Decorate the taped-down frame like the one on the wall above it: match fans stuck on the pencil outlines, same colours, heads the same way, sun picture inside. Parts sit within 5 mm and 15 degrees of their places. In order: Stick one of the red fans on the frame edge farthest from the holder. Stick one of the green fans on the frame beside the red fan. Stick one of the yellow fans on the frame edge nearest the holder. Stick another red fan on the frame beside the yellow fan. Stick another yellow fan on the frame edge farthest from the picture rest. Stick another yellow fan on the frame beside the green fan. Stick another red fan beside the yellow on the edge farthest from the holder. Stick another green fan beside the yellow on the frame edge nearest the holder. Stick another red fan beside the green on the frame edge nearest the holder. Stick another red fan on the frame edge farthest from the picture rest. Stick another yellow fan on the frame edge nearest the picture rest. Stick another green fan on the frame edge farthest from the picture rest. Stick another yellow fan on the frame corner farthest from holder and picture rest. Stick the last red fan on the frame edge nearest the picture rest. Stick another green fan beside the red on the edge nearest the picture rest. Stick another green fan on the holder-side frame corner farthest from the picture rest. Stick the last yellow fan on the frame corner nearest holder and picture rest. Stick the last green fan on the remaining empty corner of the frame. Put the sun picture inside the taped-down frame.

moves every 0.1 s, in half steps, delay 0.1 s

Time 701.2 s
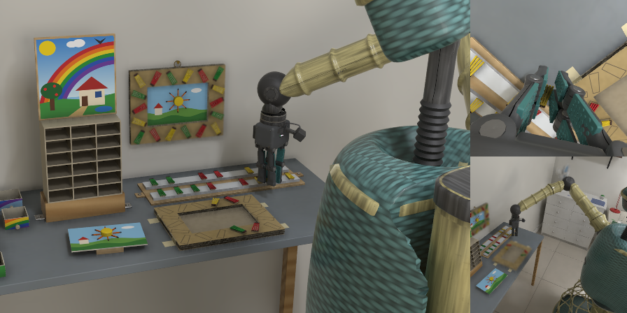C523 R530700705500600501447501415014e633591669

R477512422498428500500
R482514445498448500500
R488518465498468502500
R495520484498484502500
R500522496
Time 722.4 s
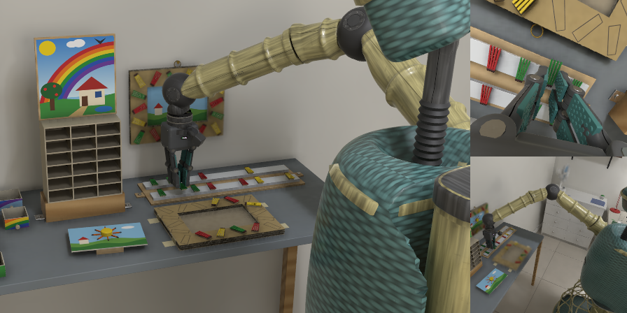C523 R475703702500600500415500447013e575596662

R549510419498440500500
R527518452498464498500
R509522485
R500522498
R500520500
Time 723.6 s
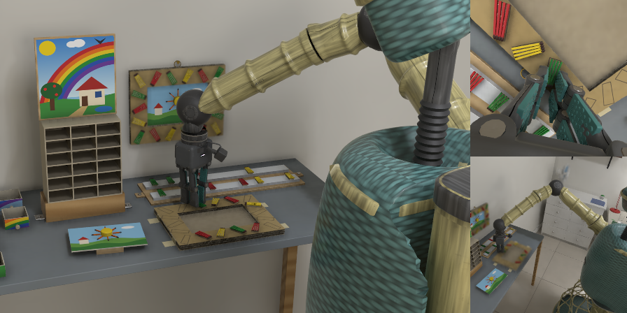C523 R484708688501600500439500421013e585590663

R500502500500500500510
R500504500500500500509
R502504500
hold
R500492500
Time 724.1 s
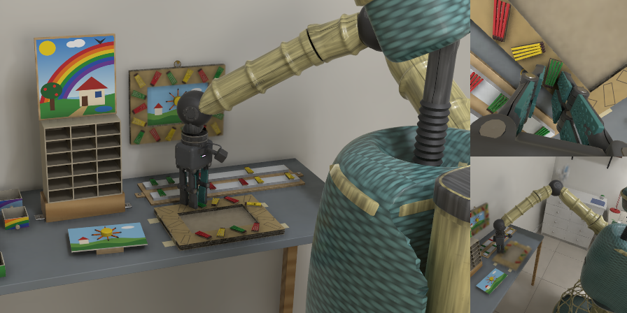C523 R484708688500600500439500421022e585590663

R500470500
R502456506500504500508
R507466522500512502500
R513484549500524500500
R523494580500538500500
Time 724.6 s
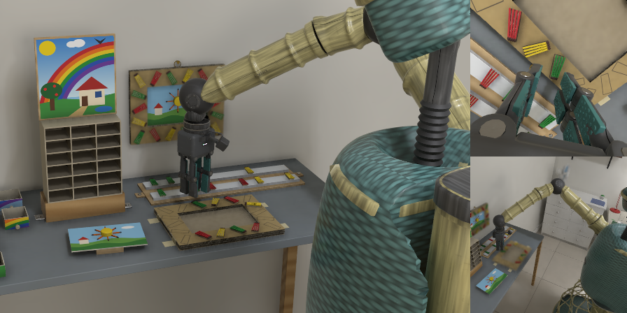C523 R485701692500600500434500425031e588588662

R526498596500546500500
R526502594500548500500
R523510580500542500500
R515514553500530500500
R508512531502518500500e490508501
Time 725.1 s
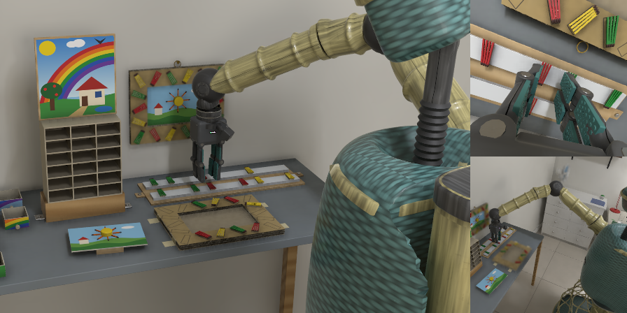C523 R491702715500600499410499457031e589593666

hold
hold
hold
R500500500500500500500
R500504500
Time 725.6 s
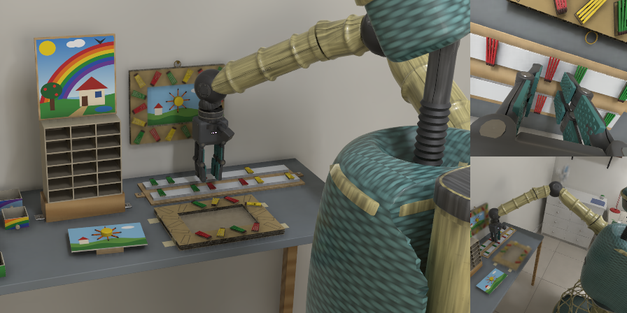C523 R492703718500600500408500462031e588594666

R500516498
R500524498
R500522500
R500512500
hold
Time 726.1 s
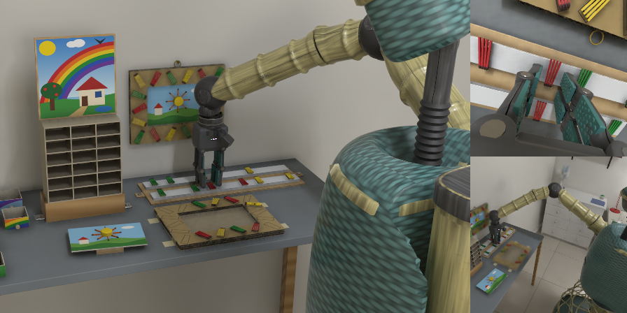C523 R492708718500600500408500462031e587596667

hold
R500498500500500500478
hold
hold
hold
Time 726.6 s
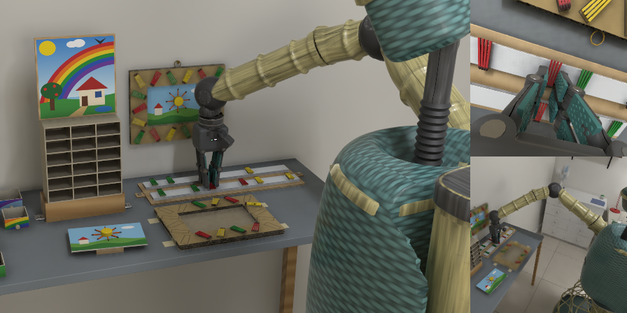C523 R492708718500600500408500462014e587597667

hold
hold
R500478500
R498458498500496500500
R497462490500482500500
R493482478500462500500
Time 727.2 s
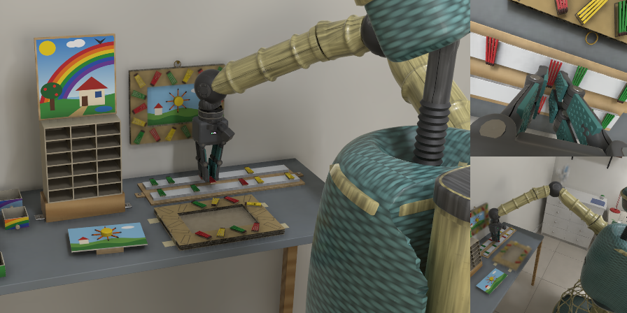C523 R492702717500600500409500459013e588594666

R486494465500434500500
R481494451500410500500e508504505
R478496442500400500500e506506504
R476498440500396500500e508510507
R478500444500396500500
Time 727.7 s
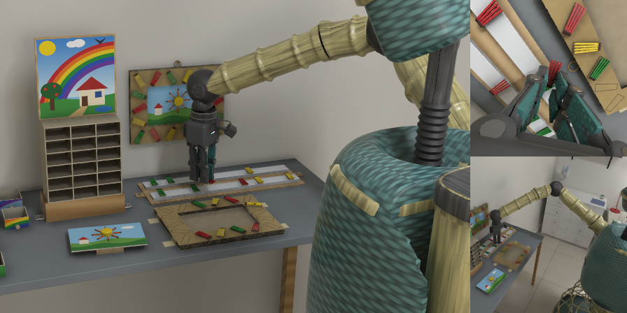C523 R487700705500600500462500408013e591594667

R478500444500396500500
R478498442498398500500
R478500442498398500500
R478502442498396502500e498516506
R478502444500398502500e496514504
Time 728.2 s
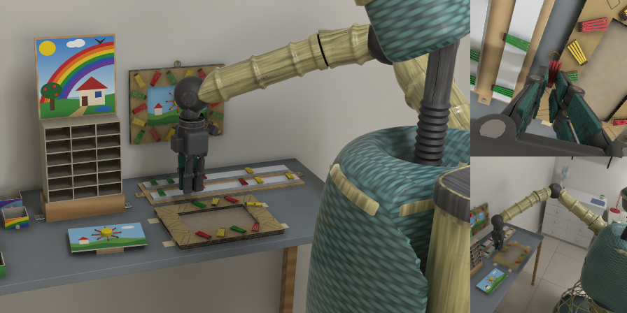C523 R481700690500600500556500417013e592599669

R479506447500402500500
R483512455500410500500
R488514471500434500500
R493516482498458500500
R497520490498480500500
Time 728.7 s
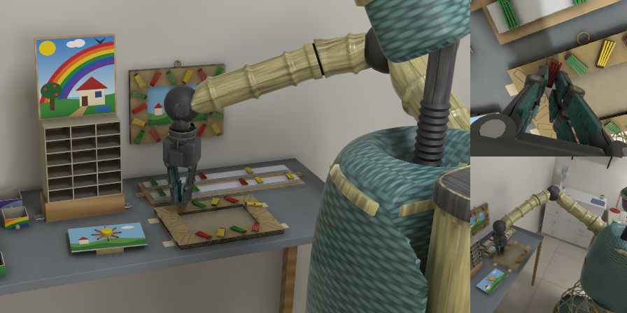C523 R477703679500600501598500478013e591605671

R500522498
R500522500
R500518500
R500510500502500500500
hold
